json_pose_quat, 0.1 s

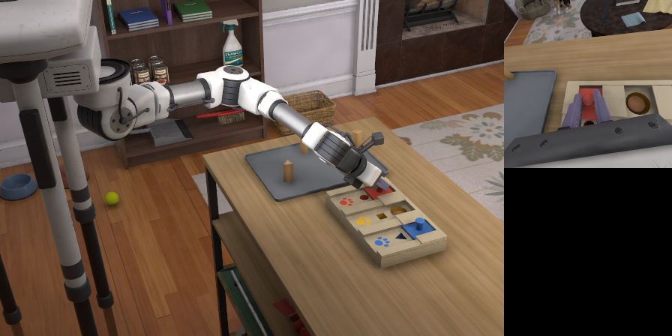R 883 -55 63, 65 29 -70, 41 -91 0, 21. Base. Camera 374 -1357 966, 12 84 -53, 99 -16 -4
{"arm": {"position": [0.883, -0.055, 0.063], "rotation": [0.082, -0.902, -0.191, -0.379], "gripper": 0.021}, "base": [0.000, 0.000, 0.000]}

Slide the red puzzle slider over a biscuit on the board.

{"arm": {"position": [0.887, -0.054, 0.061], "rotation": [0.081, -0.902, -0.190, -0.379], "gripper": 0.033}}
